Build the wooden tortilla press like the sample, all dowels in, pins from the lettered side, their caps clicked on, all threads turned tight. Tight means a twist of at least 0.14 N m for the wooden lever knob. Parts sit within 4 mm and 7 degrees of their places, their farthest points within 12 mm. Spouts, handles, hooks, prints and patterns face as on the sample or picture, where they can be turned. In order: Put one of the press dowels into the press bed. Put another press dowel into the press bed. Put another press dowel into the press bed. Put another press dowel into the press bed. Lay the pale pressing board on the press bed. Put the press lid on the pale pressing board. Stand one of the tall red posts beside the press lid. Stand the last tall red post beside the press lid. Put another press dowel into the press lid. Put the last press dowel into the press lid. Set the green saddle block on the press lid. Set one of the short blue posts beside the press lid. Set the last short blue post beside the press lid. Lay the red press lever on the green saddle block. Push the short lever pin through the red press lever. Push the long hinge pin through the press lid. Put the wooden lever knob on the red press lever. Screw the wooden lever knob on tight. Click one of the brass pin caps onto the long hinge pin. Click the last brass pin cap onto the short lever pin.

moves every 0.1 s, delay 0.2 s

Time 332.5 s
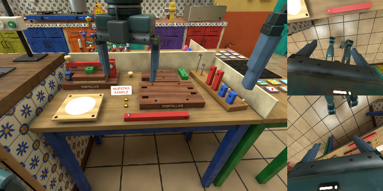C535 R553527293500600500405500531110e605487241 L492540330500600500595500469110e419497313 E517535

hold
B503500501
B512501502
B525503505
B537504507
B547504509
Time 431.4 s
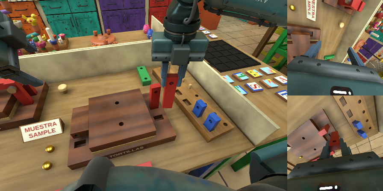C545 R518562324501600501600499503029e592523320 L433551328496586551470450581086e378506251 E484546

R494516496500491500500
R498510499
R500505500500500500500
hold
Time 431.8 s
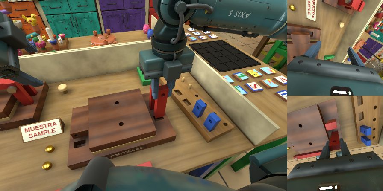C546 R513569321500600501596499527029e586526323 L433551328496586551470450581086e378506251 E484546

hold
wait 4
R500501500501500500500
R500504500
R500507499
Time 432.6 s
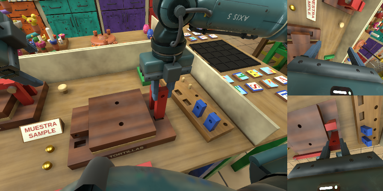C546 R513569321500600501597500526029e587527323 L433551328496586551470450581086e378506251 E484546

R500509500
R500509500
R501507500
hold
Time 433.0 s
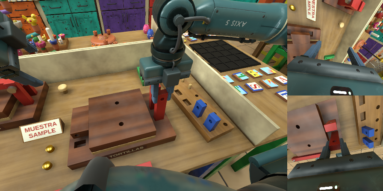C545 R513572321500600502597499526029e587528324 L433551328496586551470450581086e378506252 E484546

R501507500500500500500
hold
hold
R500512499
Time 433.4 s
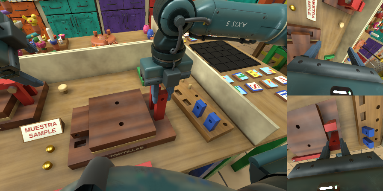C545 R513572321500600502597500526029e587528324 L433551328496586551470450581086e378506252 E484546

R501518499
R501522499
R501522499
R501520499
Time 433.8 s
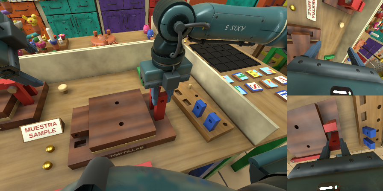C545 R513575321500600503597500526029e588530324 L433551329496586551470450581086e378506252 E484546

R501517499
hold
hold
hold
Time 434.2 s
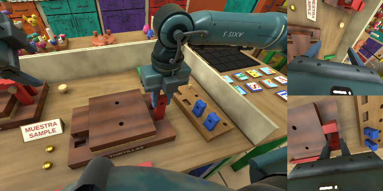C545 R513577321499600503597500526029e588531324 L433551329496586552470450581086e378506252 E484546

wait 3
R501510499
R501504500
R500502500
R500500500499500499513
hold
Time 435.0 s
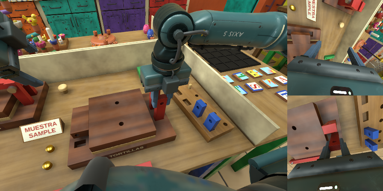C545 R513577321499600502597500526029e588531324 L433551328496586551470450581086e378506251 E484546

hold
hold
hold
hold
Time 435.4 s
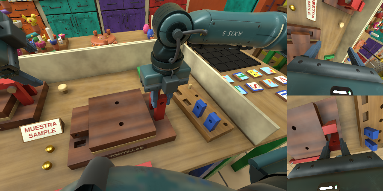C545 R513577321500600502597500526036e587531324 L433550328496586551470450581086e378506251 E484546

R500498500 L498501500500501501500
R500490500 L490501498500504504500
R500480500 L479501495499508508500e494503487
R500472501 L464500492497512513500e490506479
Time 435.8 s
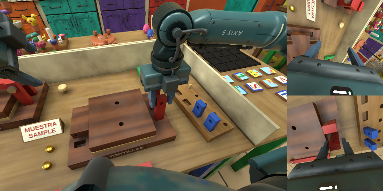C546 R513575321500600502597499526042e587530324 L431551328495586551474449582086e377507250 E484546

R502467503500500500488 L453500488496516517500e487513474
R509471512500499500500 L449500485495517519500e486516472
R519478523500498500500 L451501484494517519500e489515473
R530488534500497500500 L462500487495514515500
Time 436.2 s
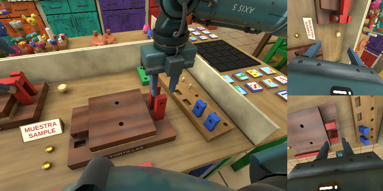C545 R515562323500600502596499527032e588524322 L413551324486586549505451587086e372512240 E484546

R537495541500496500500 L473500489496510511500
R539505543500496500500 L483500493497506507500
R537514540500496500500 L491500497498503504500
R532528535500496500500e517511489
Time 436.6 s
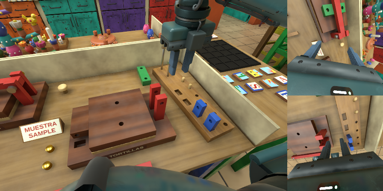C545 R530559339499600501595500532030e598528317 L400550319479586547527459587086e369516232 E484546

R527540529500497500500e515514490
R524546526500498499500
R522545524500498499500
R518537519501498500500 L500500500
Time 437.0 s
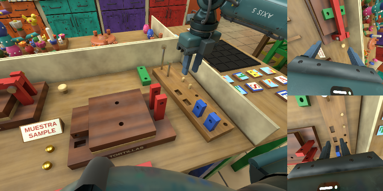C545 R543574353500600500593500536030e604534313 L399550319478586547529460587086e369516232 E484546

R513529513
R506518506
R502510502
R500504500500499500500
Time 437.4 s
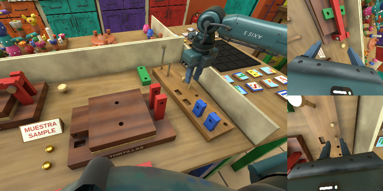C546 R549587359500600500593500538030e606539311 L399550319478586547529460587086e369516232 E484546

hold
hold
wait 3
R500508500
R500515500
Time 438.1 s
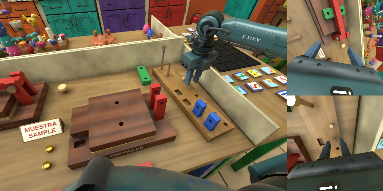C545 R549588359500600500592500538030e606539311 L399550319478586547529460587086e369516232 E484546

R500514500
R500509499500501500470
hold
hold
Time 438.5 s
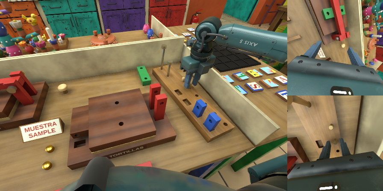C546 R549593359500600500592500538030e606541311 L399550319478586547529460587086e369516232 E484546

hold
hold
hold
R500499501
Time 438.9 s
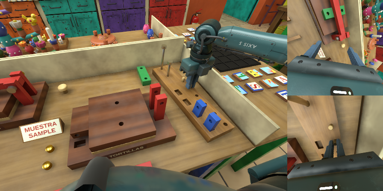C545 R549594359500600500593500538010e607541311 L399550319478586547529460587086e369516232 E484546

R500489501
R498479499
R490474496
R479474491500501500500
R464477484499502500500e481488515
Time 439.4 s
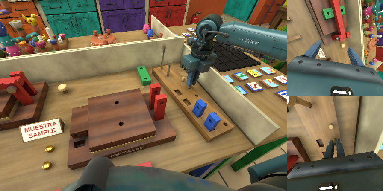C545 R548588359500600501593500537010e606539312 L399550319478586547529460587086e369516232 E484546

R451479478499502500500
R446480476500503500500
R445481475500503500500
R445481476500503500500
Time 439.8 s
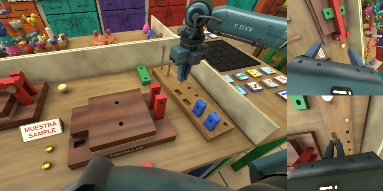C545 R530578351500600500594500535010e595534320 L399550319478586547529460587086e369516232 E484546

R445481476500503500500
R443485475500503500500e453484515
R444491475500503500500
R445499475500503501500
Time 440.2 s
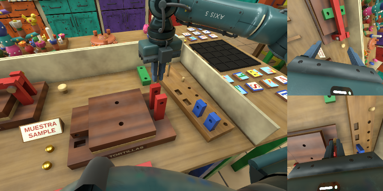C546 R506569340500600500595500531010e575528328 L399550319478586547529460587086e369516232 E484546

R448507476500502501500
R462516483500502500500
R478521490
R491517496
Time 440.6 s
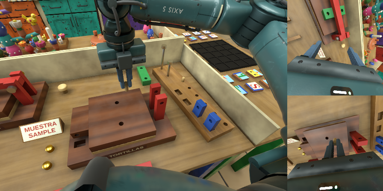C545 R482570330500600500596500527010e555527331 L399550319478586547529460587086e369516232 E484546

R498510499
R500504500
hold
hold
